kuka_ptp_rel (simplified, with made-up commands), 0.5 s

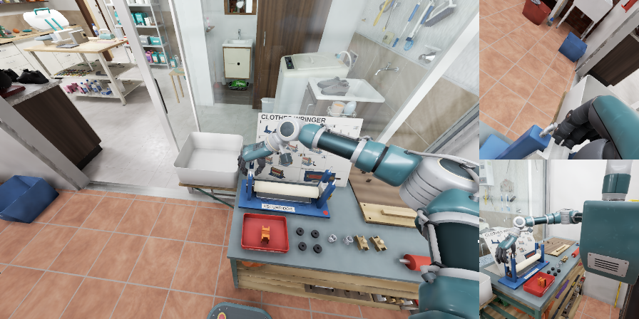R joints 84 33 -93 87 114 -54 -47, 536 25 151, -3 3 -100, -2 100 4, 20, tips 15 29 124, 21 64 125, 3 64 125, -12 87 125, -25 89 108. Torso joints 793. Base. Camera 135 9 636, 69 10 -72, 14 -99 0

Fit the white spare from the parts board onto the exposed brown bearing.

PTP_REL {A1 1.73, A2 -4.10, A3 -5.67, A4 -1.84, A5 -4.58, A6 0.06, A7 4.42}
GRIP(5.4)
SET_torso({t1 -0.9})
